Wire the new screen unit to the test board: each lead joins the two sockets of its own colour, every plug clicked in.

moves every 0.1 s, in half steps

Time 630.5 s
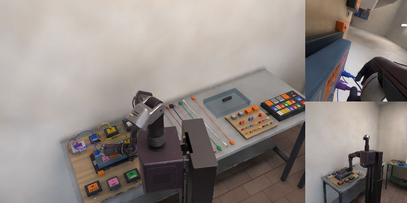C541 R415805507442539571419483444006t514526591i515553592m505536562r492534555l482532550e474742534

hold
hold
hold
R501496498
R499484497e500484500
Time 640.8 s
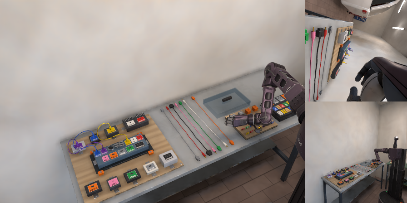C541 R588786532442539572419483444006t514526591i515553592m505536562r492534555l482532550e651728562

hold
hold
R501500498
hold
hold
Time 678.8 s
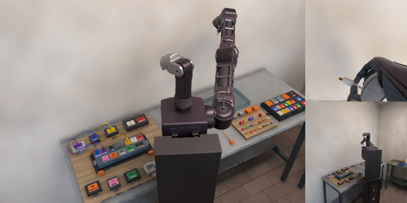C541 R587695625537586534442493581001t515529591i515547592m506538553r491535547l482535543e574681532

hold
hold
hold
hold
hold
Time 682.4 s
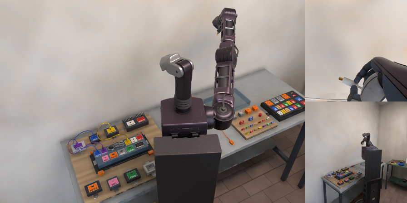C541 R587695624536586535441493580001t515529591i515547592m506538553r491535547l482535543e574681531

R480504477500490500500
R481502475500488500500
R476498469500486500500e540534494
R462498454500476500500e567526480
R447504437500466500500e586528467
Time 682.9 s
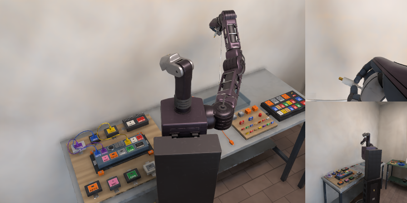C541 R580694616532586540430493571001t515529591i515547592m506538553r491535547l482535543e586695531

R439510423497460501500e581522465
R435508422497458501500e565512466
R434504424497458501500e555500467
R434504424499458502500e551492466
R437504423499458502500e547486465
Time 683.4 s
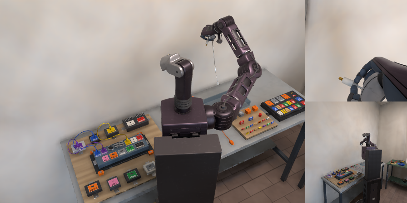C541 R564696598517586548410493543001t515529591i515547592m506538553r491535547l482535543e602698523

R437502423499458502500e537480470
R436500425497458501500e531474470
R436502425498458499500e526476473
R437502427499460502500t501513493r500501499e516486484
R440502430499462502500e509494490
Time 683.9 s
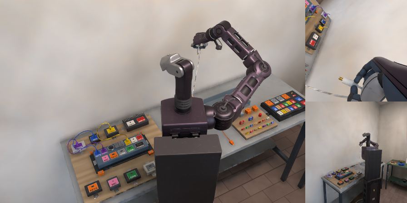C541 R549697580500586550401493510001t515529591i515547592m506538553r491536547l482535543e610693516

R448500441499466502500e504494495
R458498453500474500500e504490493
R475498473500484500500
hold
hold
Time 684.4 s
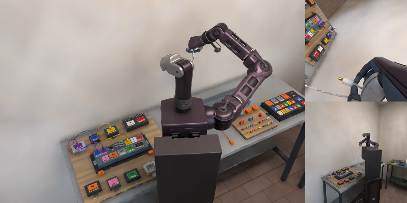C541 R542697572492586550400493495001t514529591i515547592m506538553r491536547l482535542e610692515

hold
hold
hold
hold
hold
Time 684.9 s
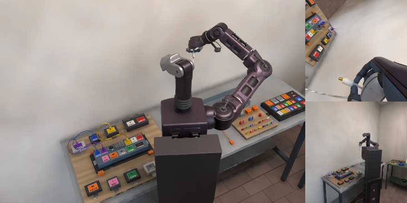C541 R542697573491586550400493495001t514529591i515547592m506538553r491536547l482535542e610692515

hold
hold
B499500505
B498499517
B496498532
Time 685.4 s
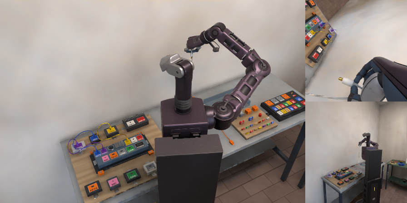C541 R538697573490586549401493491001t514529591i515547592m506538553r491536547l482535542e609692517

B494498547
B493498559
B492498566
B492497569
B492497568
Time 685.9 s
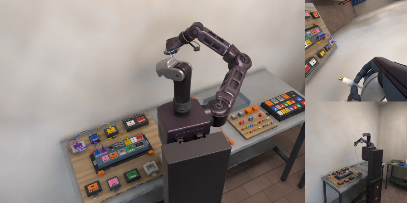C541 R508697570479586546405493469001t514529591i515547592m506538553r491536547l482535542e592692531

B493497563
B494498553
B495499541
B496499526
hold
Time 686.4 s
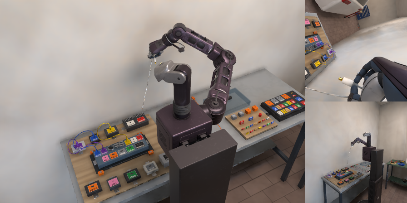C541 R489697564472586542411493454001t514529591i515547592m506538553r491536547l482535542e576692540

hold
R500502500
hold
hold
hold
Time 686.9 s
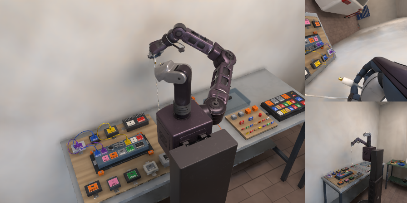C541 R490697564472586542411493454001t514529591i515547592m506538553r491536547l482535542e576692540

hold
hold
Re509478492
Re515462486
Re519454481
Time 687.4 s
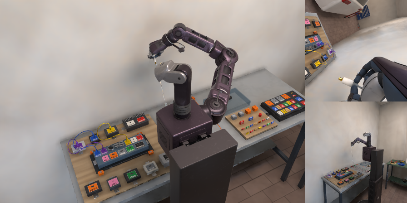C541 R490697564472586542411493454001t514529591i515547592m506538553r491536547l482535542e577688539

Re514456482
Re513454479
Re509454480
Re507454477
Re504460480
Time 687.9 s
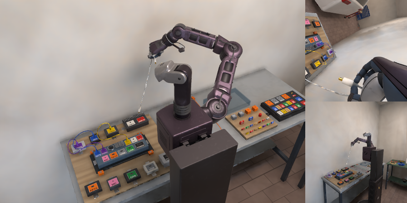C541 R490697564472586542411493454001t514529591i515547592m506538553r491536547l482535542e580677534

hold
hold
hold
hold
R504492468500490500500
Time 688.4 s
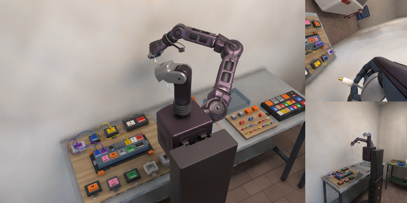C541 R490697564472586542411493454001t514529591i515547592m506538553r491536547l482535542e580675532

R510482436500482500500
R515472408500472500500e526494483
R515468394500468500500e524490483
R516466385500464500500e523490482
R515466387500466500500
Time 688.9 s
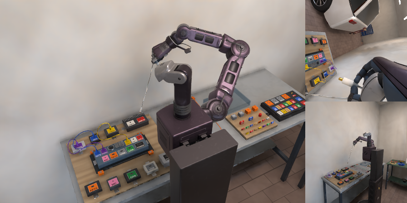C541 R494690541462586534425493434001t514529591i515547592m506538553r491536547l482535542e586673529

R515470402498470499500
R512476424498476499500
R506488456498484499500
R500496481
hold
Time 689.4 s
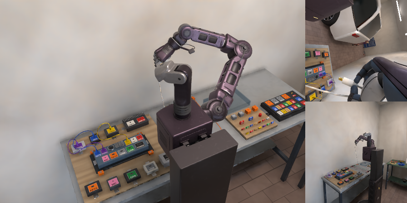C541 R496686527458586528436493424001t514529591i515547592m506538553r491536547l482535542e588673527

hold
hold
R498502499
hold
hold
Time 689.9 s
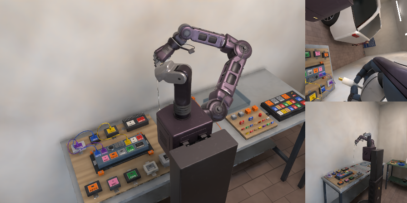C541 R496686528458586527436493424001t514529591i515547592m506538553r491536547l482535542e588673527

R496502499
hold
hold
hold
hold
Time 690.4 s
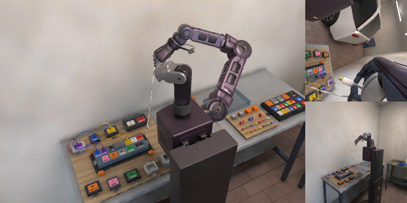C541 R495686528458586527436493424001t514529591i515547592m506538553r491536547l482535542e587673527

hold
hold
hold
hold
hold
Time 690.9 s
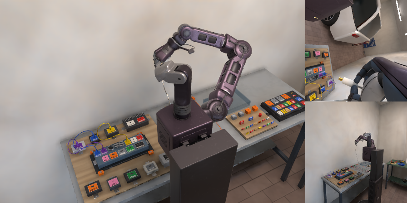C541 R495686528458586527436493424001t514529591i515547592m506538553r491536547l482535542e587673527

hold
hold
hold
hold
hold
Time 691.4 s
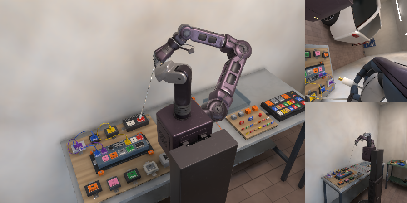C541 R495686528458586527436493424001t514529591i515547592m506538553r491536547l482535542e587673527

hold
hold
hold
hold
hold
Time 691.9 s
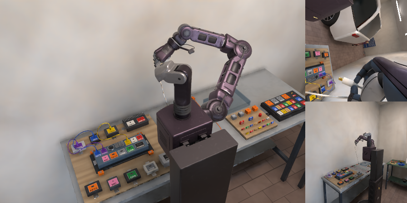C541 R495686528458586527436493424001t514529591i515547592m506538553r491536547l482535542e587673527

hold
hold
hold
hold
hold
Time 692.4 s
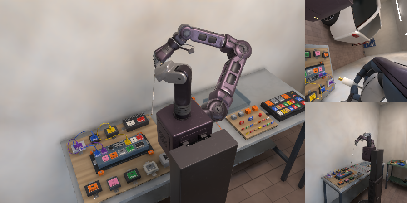C541 R495686528458586527436493424001t514529591i515547592m506538553r491536547l482535542e587673527

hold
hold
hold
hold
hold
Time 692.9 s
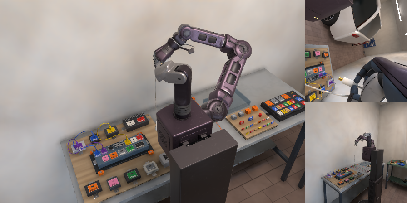C541 R495686528458586527436493424001t514529591i515547592m506538553r491536547l482535542e587673527

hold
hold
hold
R509502492
R514504488
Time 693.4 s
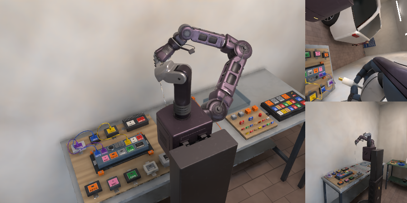C541 R496686527458586527436493424001t514529591i515547592m506538553r491536547l482535542e588673527

R507504490
R491508495
R475518492e489490503
R467528485
R479532472
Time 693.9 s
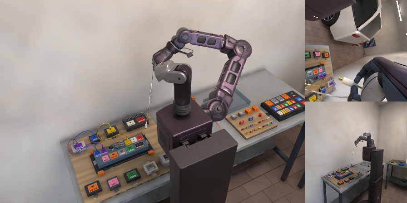C541 R493690524458586527436493424001t514529591i515547592m506538553r491536547l482535542e587672527

R500536462
R529536463
R548536469
R552536489
R543536510
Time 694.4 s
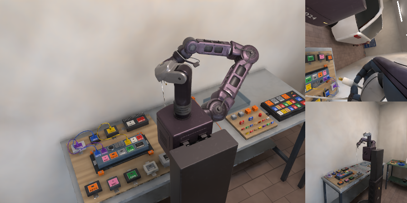C541 R501699518458586528436493424001t514529591i515547592m506538553r491536547l482535542e595678525

R516536528
R488538538e495512509
R464538533
R454536519
R460534500
